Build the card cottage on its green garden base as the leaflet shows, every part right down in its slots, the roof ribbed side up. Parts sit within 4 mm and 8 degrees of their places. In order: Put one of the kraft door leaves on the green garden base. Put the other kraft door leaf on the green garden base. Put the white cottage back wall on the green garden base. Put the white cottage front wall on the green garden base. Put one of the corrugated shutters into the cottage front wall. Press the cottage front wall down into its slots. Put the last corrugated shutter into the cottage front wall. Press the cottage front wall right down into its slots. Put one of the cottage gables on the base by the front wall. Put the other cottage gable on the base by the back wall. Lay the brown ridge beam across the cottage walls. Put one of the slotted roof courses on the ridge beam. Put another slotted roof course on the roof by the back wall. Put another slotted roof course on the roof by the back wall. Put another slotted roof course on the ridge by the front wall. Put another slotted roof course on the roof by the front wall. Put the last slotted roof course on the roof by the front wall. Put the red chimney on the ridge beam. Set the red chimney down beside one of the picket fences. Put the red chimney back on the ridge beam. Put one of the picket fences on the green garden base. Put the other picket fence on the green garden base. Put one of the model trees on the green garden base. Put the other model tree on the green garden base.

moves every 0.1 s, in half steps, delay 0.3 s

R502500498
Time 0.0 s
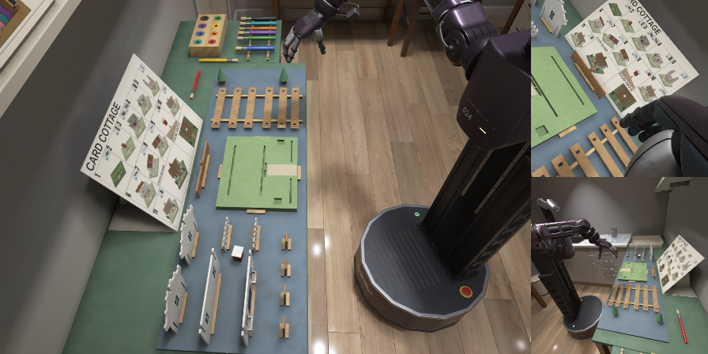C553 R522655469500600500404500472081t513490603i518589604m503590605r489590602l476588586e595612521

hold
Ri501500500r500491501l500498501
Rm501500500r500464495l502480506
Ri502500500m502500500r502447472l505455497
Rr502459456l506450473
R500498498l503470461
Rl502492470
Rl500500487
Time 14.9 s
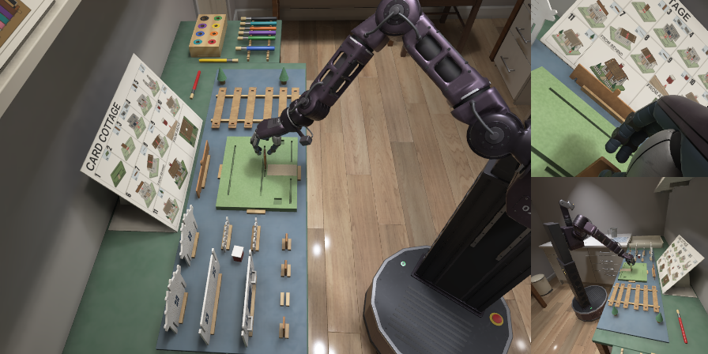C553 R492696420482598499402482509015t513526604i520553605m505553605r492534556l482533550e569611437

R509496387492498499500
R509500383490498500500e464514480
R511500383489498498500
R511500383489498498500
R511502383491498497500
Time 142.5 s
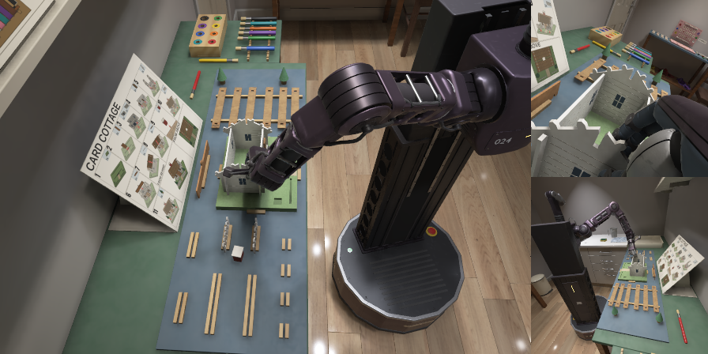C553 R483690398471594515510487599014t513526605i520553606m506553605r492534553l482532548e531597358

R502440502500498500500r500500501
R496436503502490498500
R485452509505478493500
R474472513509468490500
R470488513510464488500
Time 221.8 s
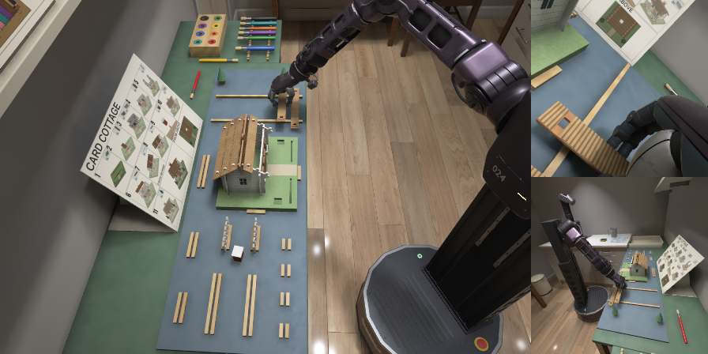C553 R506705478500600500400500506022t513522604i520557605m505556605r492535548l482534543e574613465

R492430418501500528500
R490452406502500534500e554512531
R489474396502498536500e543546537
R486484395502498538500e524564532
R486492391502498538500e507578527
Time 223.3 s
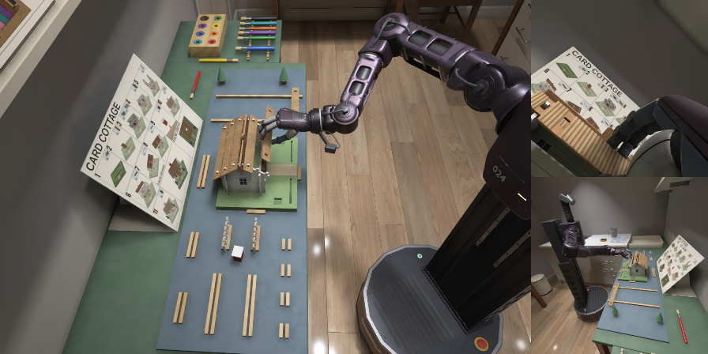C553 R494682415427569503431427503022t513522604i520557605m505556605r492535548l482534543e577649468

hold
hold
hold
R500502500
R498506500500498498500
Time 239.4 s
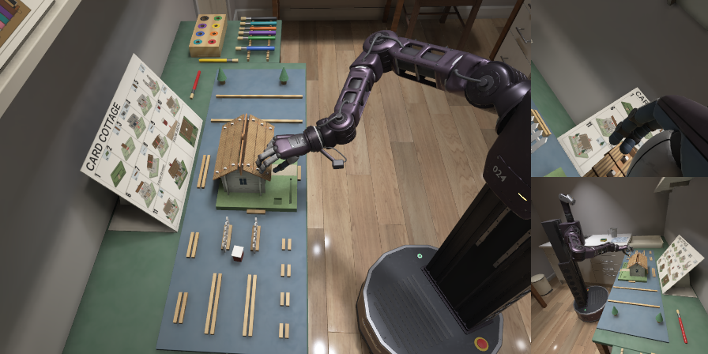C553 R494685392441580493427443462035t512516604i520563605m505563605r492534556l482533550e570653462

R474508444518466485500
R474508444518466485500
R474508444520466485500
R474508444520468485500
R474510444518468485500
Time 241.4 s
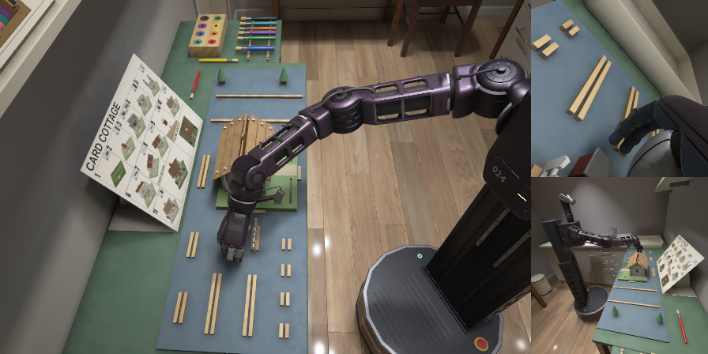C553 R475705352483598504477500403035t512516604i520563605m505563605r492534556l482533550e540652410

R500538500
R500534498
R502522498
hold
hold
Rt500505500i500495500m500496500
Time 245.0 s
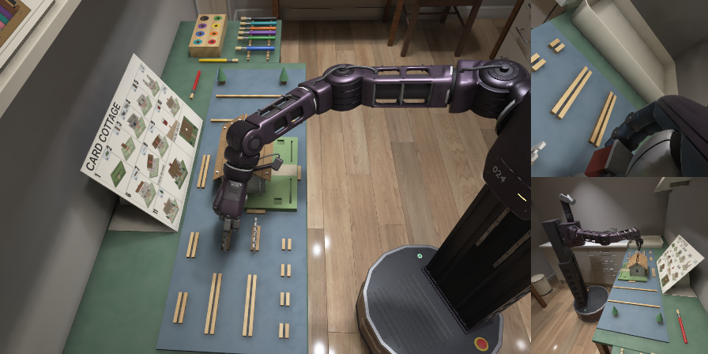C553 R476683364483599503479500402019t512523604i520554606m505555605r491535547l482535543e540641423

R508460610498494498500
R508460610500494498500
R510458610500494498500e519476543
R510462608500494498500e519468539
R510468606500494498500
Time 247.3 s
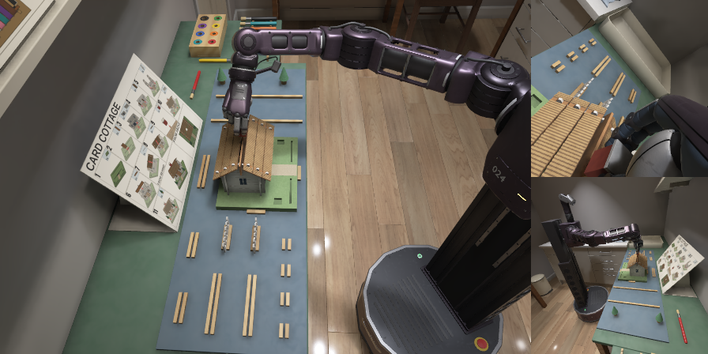C553 R479671418486599500488498401019t513523604i520554606m505555605r491536547l482535543e550635445

hold
R504502497502498502500
R504506497503498504500
R504510497
R504510499
R502512498e500494502
R502516498
R500520500
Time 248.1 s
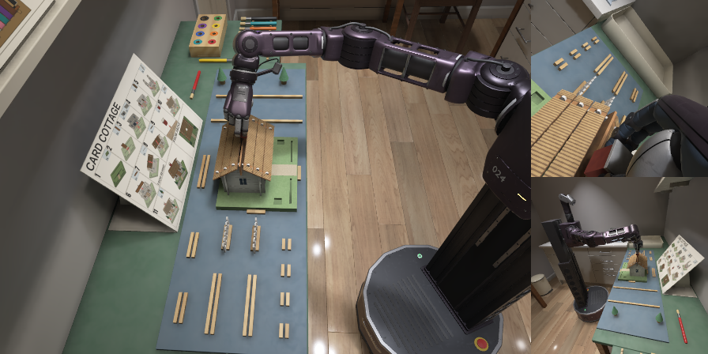C553 R479672418484599501489499401019t513523604i520554606m505555605r491536547l482535543e551636446

R500522500
hold
hold
hold
hold
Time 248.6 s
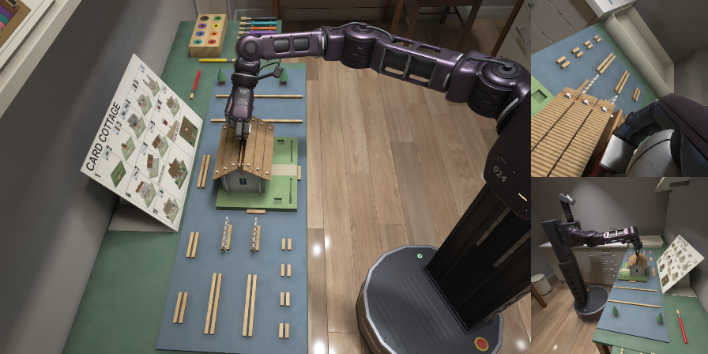C553 R479675418484599500489499401019t513522604i520554605m505555605r491536547l482535543e551635447

R498500498t501514497
R496498499t501511497i499493498m500496498
Rt501510498
R500498498t500509498i499494499m500497499
Rt500508498i499495499m500498499
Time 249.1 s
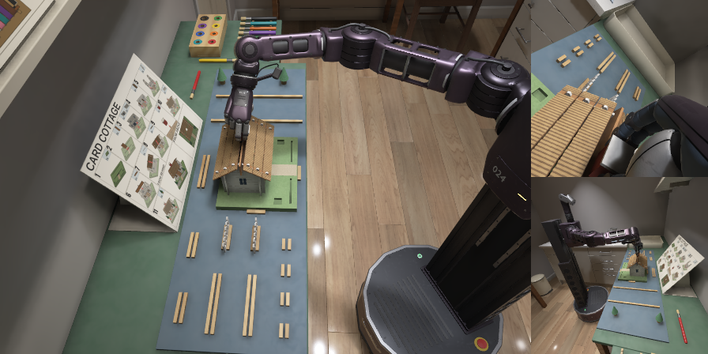C553 R479675418484599501489499401019t513522605i520554605m505555605r491536547l482535543e551636446

hold
hold
Rt500507498r500500501
R504498499t501517495i498491497m500493497r500499502l500499501
R506498499t503530488i497484494m499487494
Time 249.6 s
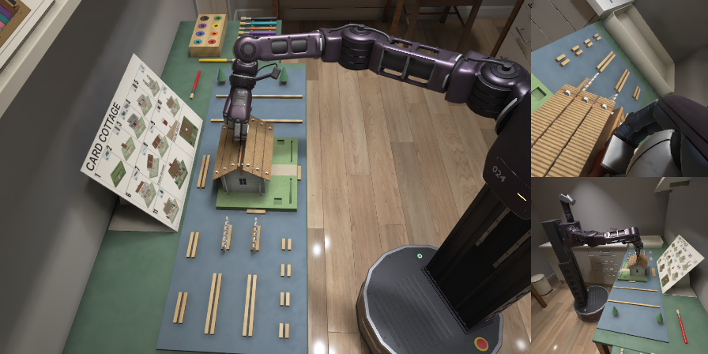C553 R478675418484599501489499401020t513522605i521554606m505555605r491536547l482535543e551635445

R508498499t501515496i499492498m499494498r500500501
Rt500499500i501500500m500501500r500501499l500501499
Rt500497500i500503500m501503500
Rt500495500i500505500m501505500
Rt500494500i500509500m500506501r500499501l500500501
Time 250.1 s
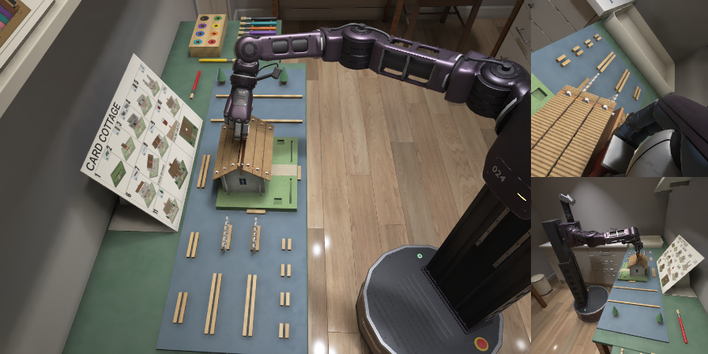C553 R479675418484599501489499401020t513522604i521554606m505555605r491536549l482534544e551635447

Rt500497500i500506500m500504501r500500503l501498503
Rr500499505l500499503
Rr500500503l501498503
Rl501498503
Rr500500502
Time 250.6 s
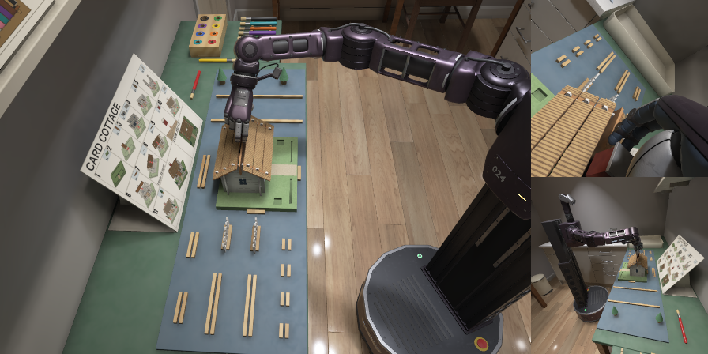C553 R479675418484599501489499401033t513516604i521562606m506562605r492535550l482534545e551635447

Ri499499500
hold
Rr500499501l500501501
R502496498
R502486498
R502472498t500505500i500494500m500495500r500499501
R503452493500504500500
R504440485498510500500t500505500i500494500m500495500
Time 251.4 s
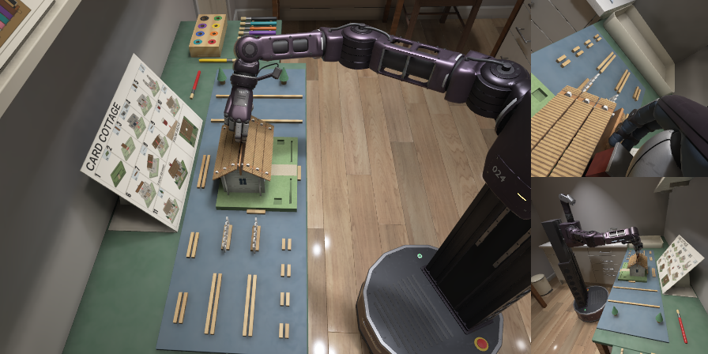C553 R479675418484599501489499401033t513516604i519562606m506562605r492534555l482533549e551635446

R507456470498522500500t500499500i500498500e515476518
R509482458496532499500t501515496i499492497m499493497r500501499e523484527
R510506452494540499500t503530489i498485495m499487494r500500497l500500498e521496529
R510518450494540499500t505540481i498480492m499482491e520512525
R507524448494540499500r500500497l501500498
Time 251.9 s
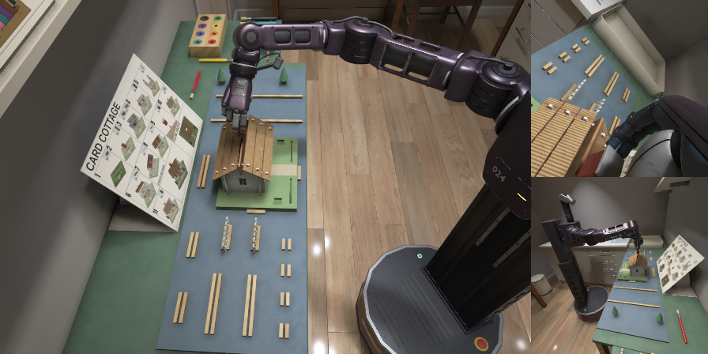C553 R479665415484599501479498402026t513518605i520556606m506557606r492533556l482533550e553630449

R507528448494540499500i497479492m499482492l501501498
R507530448494540501500r500500498
R509532448494542501500t505537482i497480492r500500498l500500498
R509532448494542499500t504535484i498481493m498483493r500500498l500500498
R509534448494540499500t504533485i498482493m498485493r500500498
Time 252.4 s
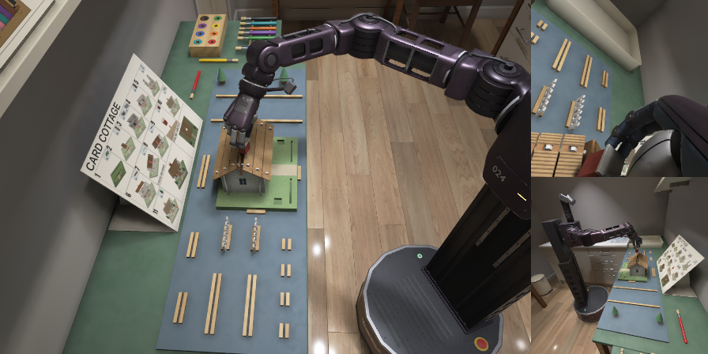C553 R481670403486599502448494415022t513521604i520555605m506556605r492534552l483533547e556633453

R505542446496540499500t504531487i497483494m499486494r500501498l500501498
R503538447494540499500t503527489i498486495m500489495
R505538446494542499500t501526489m501491497r500501499
R507532446494542499500t501526490i498486495r500501499l500501499
R509532448496542499500t501525491m500491497
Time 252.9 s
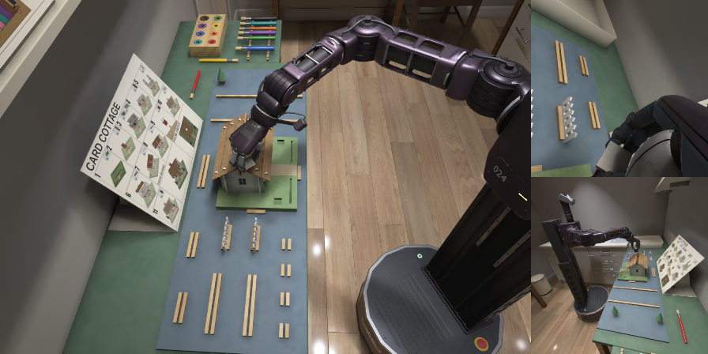C553 R483677392487599502425491435017t515523604i520553605m504553603r492534549l482534544e555634451

R507532448494540499500t501524491i499487495e473510458
R507534448494542499500m499491497r499501499e472512452
R508534450494542501500t501523492i498488496
R510540450496540501500i498487496
R508546450496538501500t502524491m500490496e476524441
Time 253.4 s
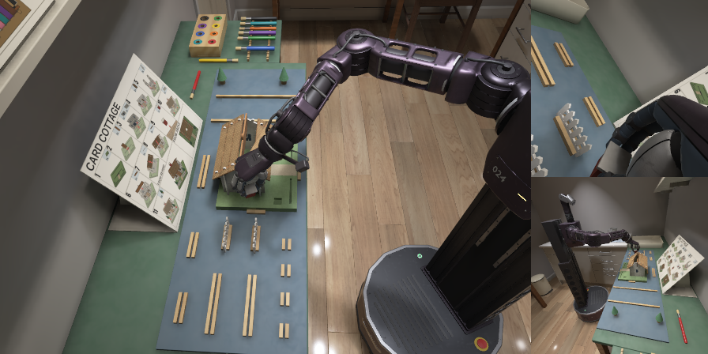C553 R484687378489599501406490468018t513523604i520554605m505554605r492535547l482535543e547638440

R507550456496534499500e478524439
R506552466496528499500e486526452
R505546479498518500500
R504536489
R503520495500502500500t503523492
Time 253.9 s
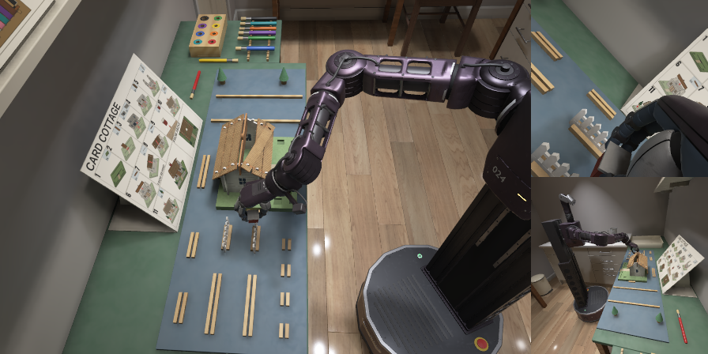C553 R485698366490599501401490500018t512523604i521554605m505554605r491536547l482535542e542644426

hold
Rt504525491i497486495m499489496
Rt504526490
Ri497485495
Rt504527489i498484494m500488495
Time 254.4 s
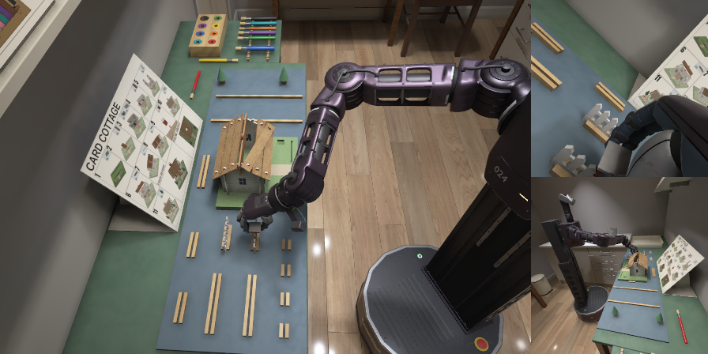C553 R486702364489599500401489506018t512523604i521554605m506554604r491536547l482535542e541646423

R501522504502500500500i498484494
R501534504502500502500
R501546504503500504500
R501542504501500504500
R505544505502500502500t503533484i497482493m498484493
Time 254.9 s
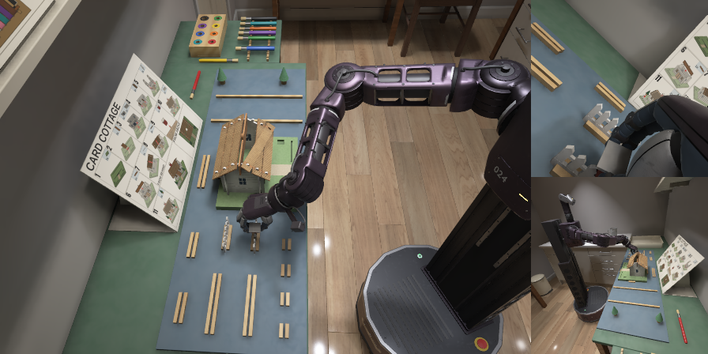C553 R486704364489599500401489506018t514523604i521554605m506554604r491536547l482535542e541647423

R501538504t503535482i497481492
R499520504t503533483i497486494m498481491
R500496502t502522488i497484493m500488495
R504488501t502521489m501487494
R502482502t503521489i498481492m500486494
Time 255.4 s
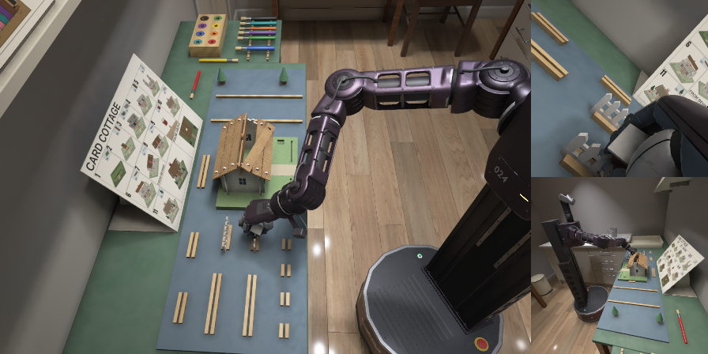C553 R485710364486599501401486506000t515537599i520547603m504548602r491536547l482535542e542650422

R502482500t504524486m497486493
Rt505527485i499481491m496485493
hold
hold
hold
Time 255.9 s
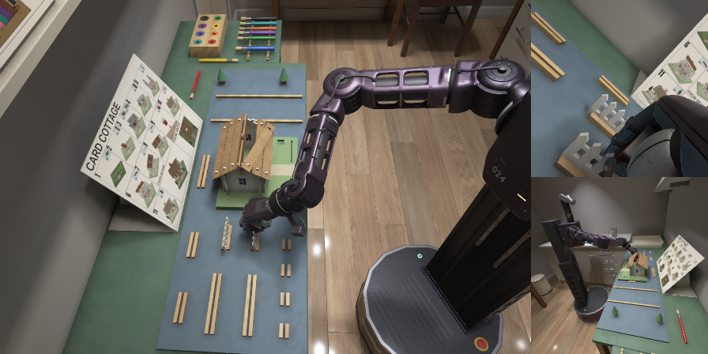C553 R485707365486599501401486506000t514536601i519546604m506547603r491536547l482535542e542649423

R504504501497500507500t504527483m497485491
R506510501494500511500t503521489i498485493m498488493
R508510501t501508497i500495498m499496498
R504504499497500505500t500499500i499501500m500501500
Rt499498500i498503500m499502500
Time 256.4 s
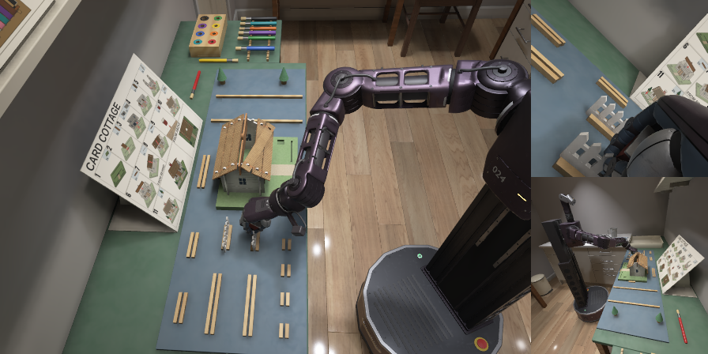C553 R486708365484599500401484506000t514536602i519546605m507546604r491536547l482535542e542650424

hold
hold
hold
hold
R504492499506500499500e495488495
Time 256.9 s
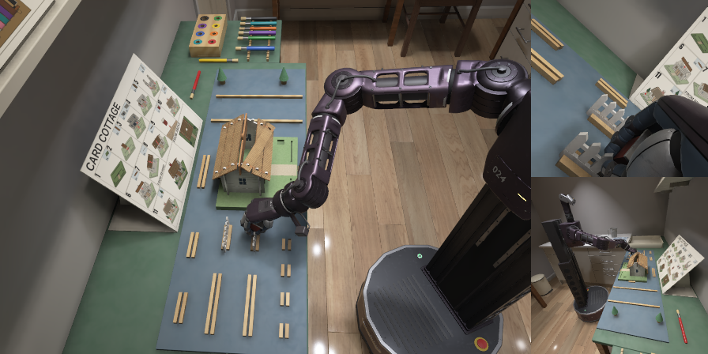C553 R486709365481598498402481506003t514533602i519549605m507549604r491536547l482535542e543651425

R504484497512500498500
R503478495516500499500
R501480496516500499500
R502486498
hold
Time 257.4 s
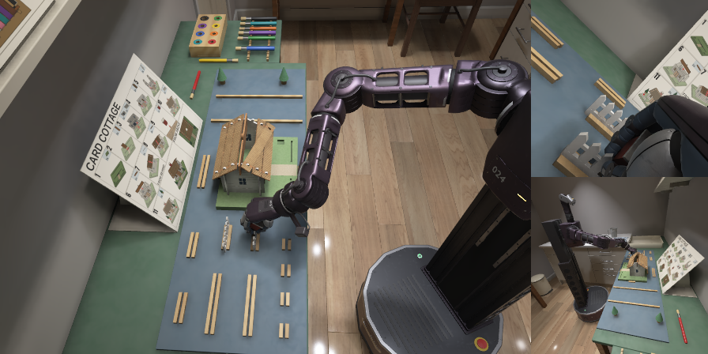C553 R486707365482598504402481505003t514533602i519549605m507549604r491536547l482535542e541649423

hold
Rt499498502i501497501m498496501r500498509l501498508
hold
Rt499500502i501495500m499496501
Rt499503501i500494500m500495500
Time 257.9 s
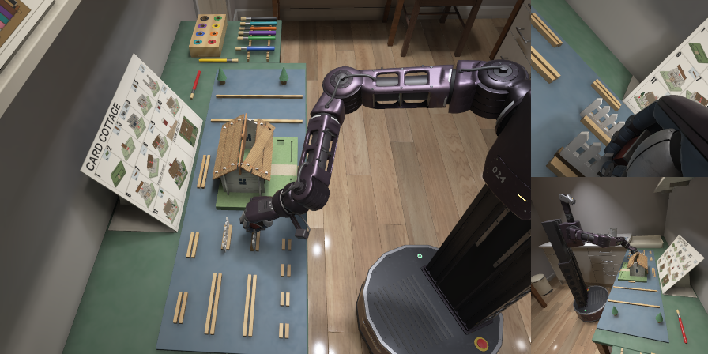C553 R486705365482598508402482504003t514532603i519549605m506548605r491535549l482534544e541648422

Rt500503499i500498499m500498499
Rt501508497i499497498m499497497r500500498l500500498
Rt501512495i499496498m499495496
Rr500500497
Ri498494498m500494498l501500498
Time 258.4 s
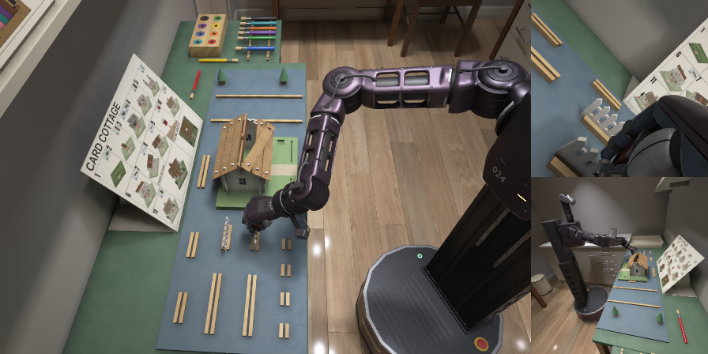C553 R486705365482598508402481504002t513530605i520544605m506545606r491534556l482533550e541648422

Rr500500498
Rr500500498l501500498
hold
Rt501511496r500500498l500500498
hold
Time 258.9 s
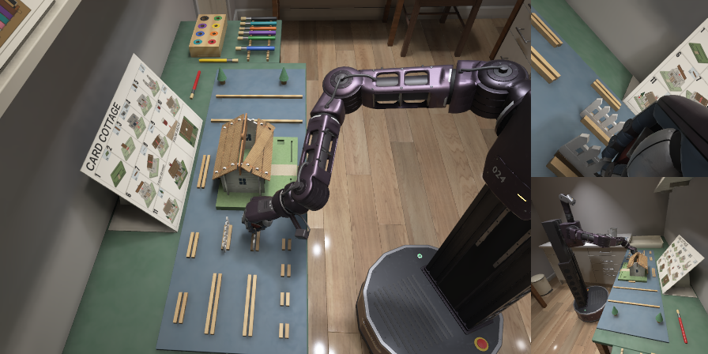C553 R486705365482598508402481504000t513532604i519544605m506544605r491534552l483533547e541648422

R502498498502498498500r500500498l500500498
R500498498503496491500
R497498496504494485500
R495498497503494483500r500501499l500501499
R497500496504494487500
R499506496
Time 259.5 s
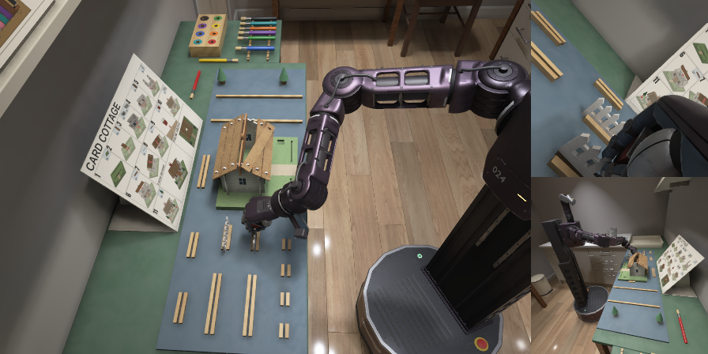C553 R486705365487599509401487502000t513532604i519544605m506544605r492534549l482533544e541647421

R502510498
R502514500r500501499l500501499
R502510500
hold
hold
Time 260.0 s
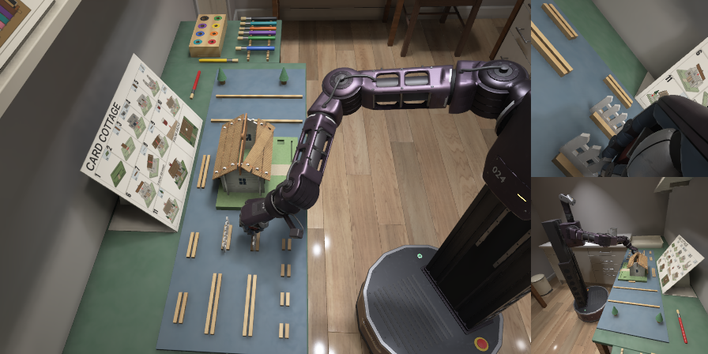C553 R485707364492599511400492499000t513532604i519544605m506544605r492535548l482534543e540647420

hold
Rt501506498i500497499m500498499
Rt500501500i500499500m500499500
Rt500498500i500502500m500502500
Rt500496500i500504500m500504500
Rt500492500i501510500m500511500r500500501l500500501
Ri500509500m500509500r500498503l500498504
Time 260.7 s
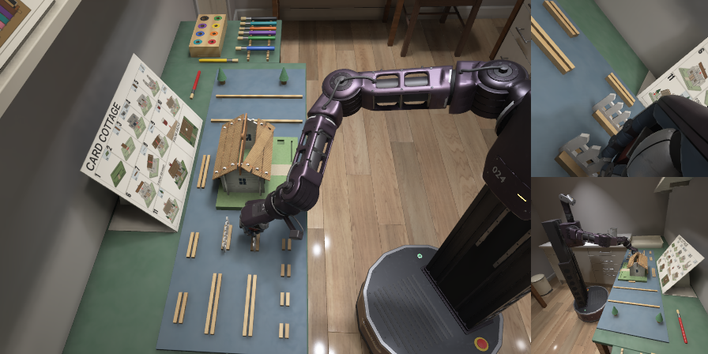C553 R485708364492599511400492499001t513531604i520545606m506545606r492535547l482535542e540647420

Rt500497500r500499505l500499503
Ri500502500r500499503l501499505
Rr500500502
Rr500500502l501499503
hold
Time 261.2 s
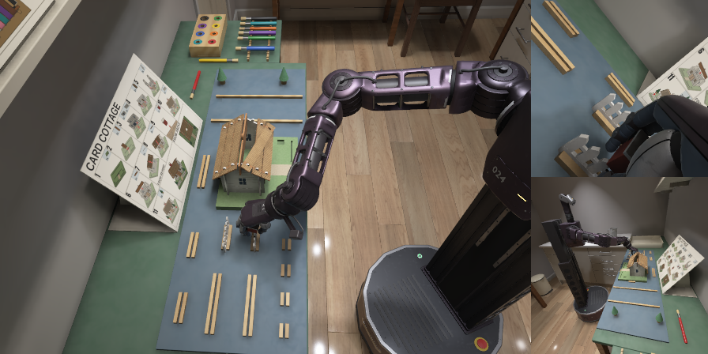C553 R485708364492599511400492499019t513524604i520555606m506555605r492534551l482534546e540647420

Rr500500502l500500501
Rr500500502
hold
R504494499
R504488499
R502482500
R502480498
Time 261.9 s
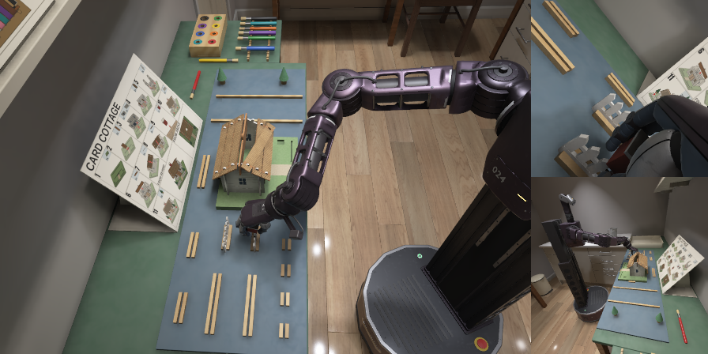C553 R485708364492599511400492499019t513524604i520555606m506555605r492534555l482533550e540647420

R502480498
R502484500
R502488500
hold
hold
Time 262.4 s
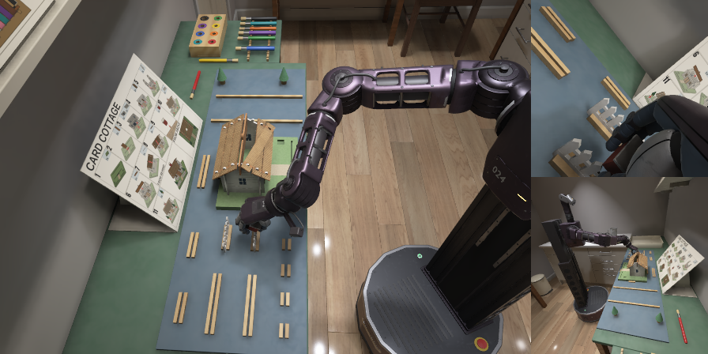C553 R485704364492599511400492499019t513524604i520555606m506555605r492534555l482533550e540646420

hold
R500500490498500498500
R498500478495500497500
R495498470495500493500
R492498467495500493500e493494471
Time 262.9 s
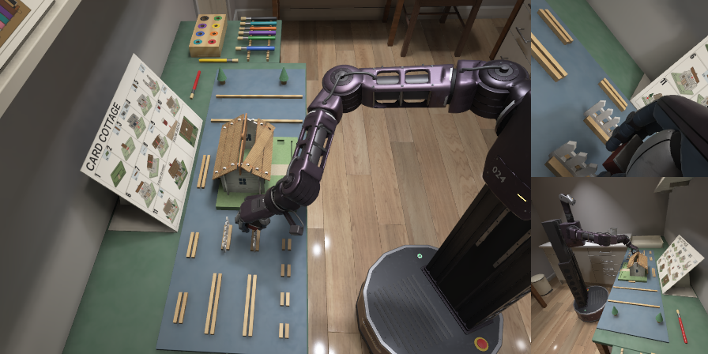C553 R485703364492599510400492499019t513524604i520555606m506555605r492534555l482533550e540645420

R492498467495500493500
R492498465493500495500
R494498465493500493500
R494498466493500493500
R492498467495498493500
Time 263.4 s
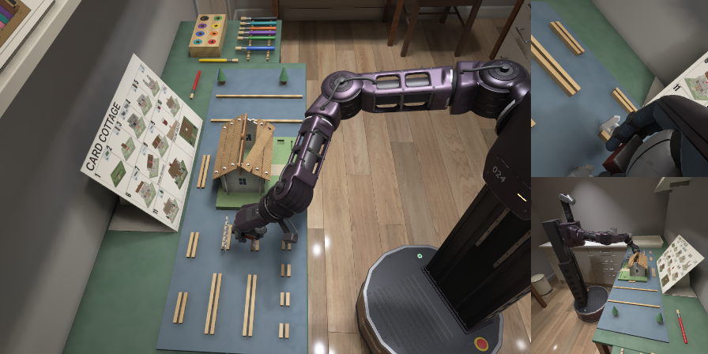C553 R483703357498600506400498499019t513524604i520555606m506555605r492534555l482533550e539645415

R492500467495498493500
R493508469493500493500
R493514471493500493500
R495524481493500493500
R496528489495498493500
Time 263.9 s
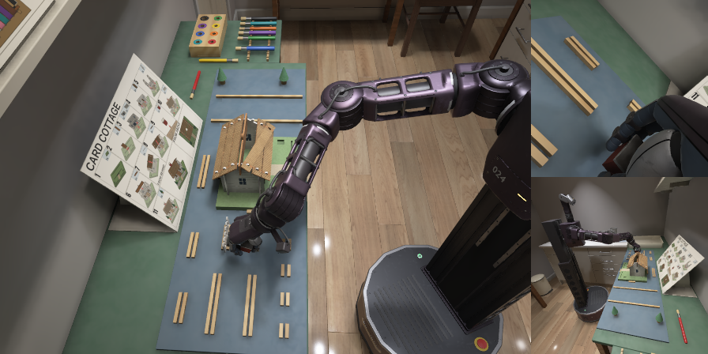C553 R481704348505600500400505499019t513524604i520555606m506555605r492534555l482533550e538646406

R499530494
R501526496498498498500
R502524498498500498500
R502522498
R502520498
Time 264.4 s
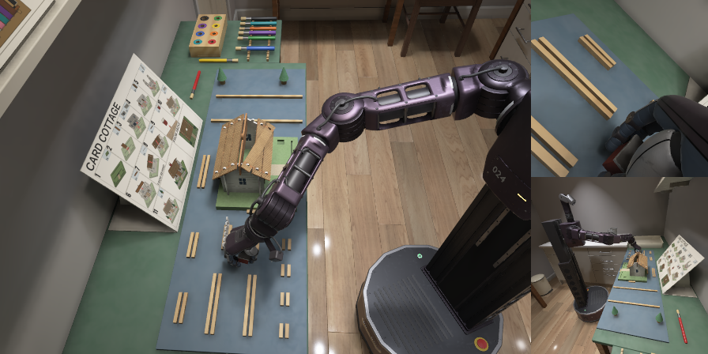C553 R480710345510599496401510497019t513524604i520555606m506555605r492534555l482533550e539649402

R504518499
R502510500
hold
hold
hold
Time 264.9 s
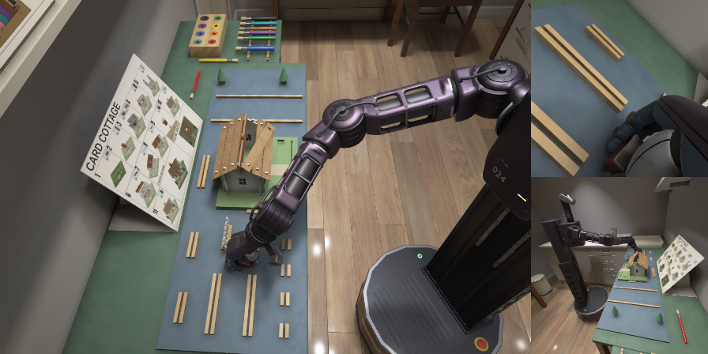C553 R480715345511599495401511497019t513524604i520555606m506555605r492534555l482533550e539653400

Rt500498500i500501500m500502500
hold
R502496500t500497500i500503500m500503500
hold
hold
hold
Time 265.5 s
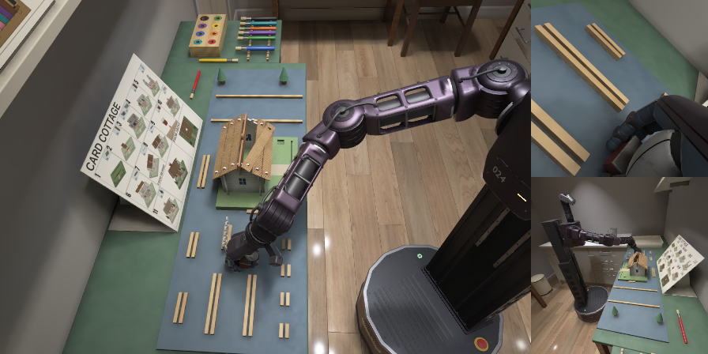C553 R480715345511599495401511497022t513522604i520557606m506557605r492534555l482533550e540653400

Rt500497500i500502500m500502500
hold
hold
hold
Rt500494501i500506500m500506500
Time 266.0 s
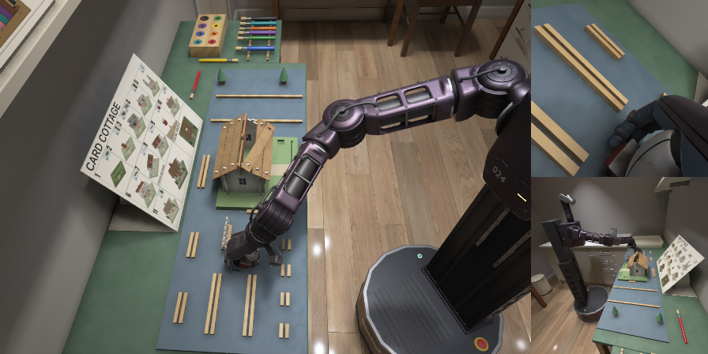C553 R480715345511599495401511497028t513519604i520560606m506560605r492534555l482533550e539653400

hold
Rt500496500
hold
hold
hold
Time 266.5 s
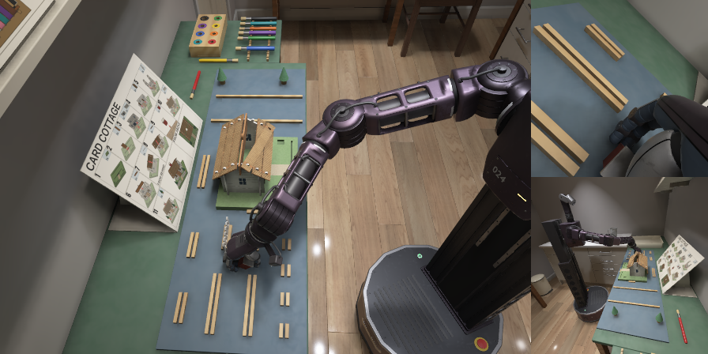C553 R480715345511599495401511497039t513513605i520565606m506565605r492534555l482533550e539653400

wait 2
R500498498
R496498499
R492498499
R490498502
R492496501
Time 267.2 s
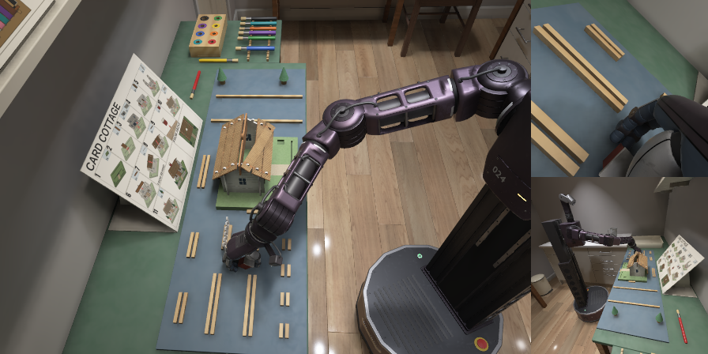C553 R480715345511599495401511497041t513513604i520566606m506566605r492534555l482533550e539653400

R492496501
hold
hold
hold
R502486500
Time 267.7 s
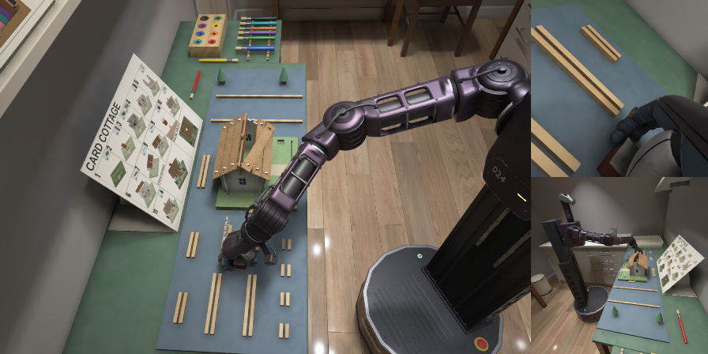C553 R477715345511599495401511497041t513513604i520566606m506566605r492534555l482533550e540653398

R500470500
R500446498e491468508
R502434498t500505500i500495500m499495500
R504438499t501511499i499494499m499495499
R505450503t500504500i500496500m500496500
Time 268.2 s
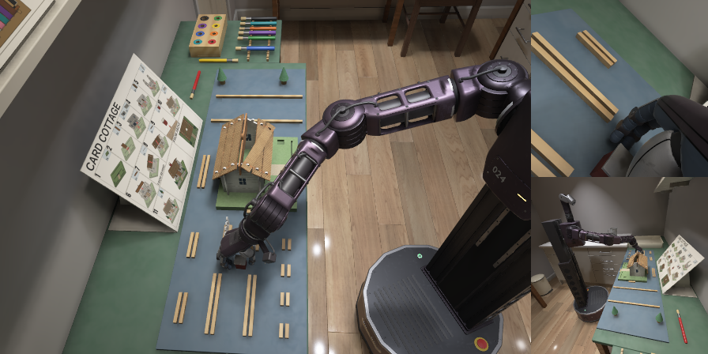C553 R476710345511599495401510498041t513513604i520566606m506566605r492534555l482533550e539650399

R509446519501504504500t500512498i499493499m500494499r500500499l500500499
R513434540500508510500t499498500i501500500m500499500r500500501l500500501
R524432571501512518500i500502500m500501500r500500501
R530442594500516524500t500494501e515468613
R536456607500520526500
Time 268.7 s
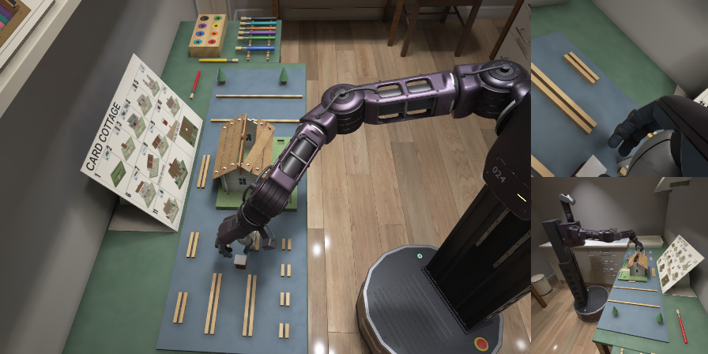C553 R477697347509600495400509499022t513524604i519558605m505559605r492534555l482533549e538644403

R535464612498520527500l500500499e533476612
R537468611500520526500e543480608
R537468613500520526500e547484600
R537468611501522528500e555492596
R535472612501522528500e560498591
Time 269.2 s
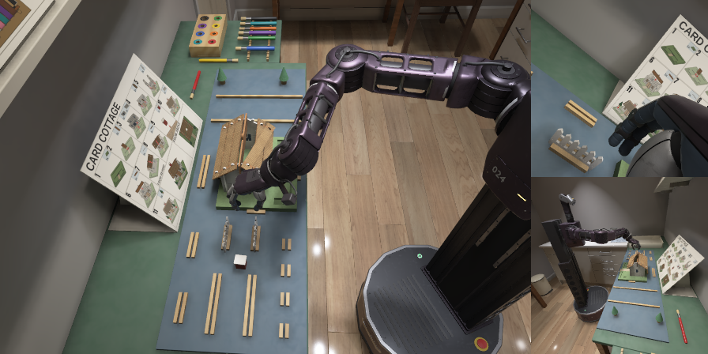C553 R483685371487599495402488513030t513518604i520561605m505561605r492534556l482533550e542637429

R533474610500520526500
R530482606500520524500
R519496590500516522500
R506510570501514518500
R495522541500508510500
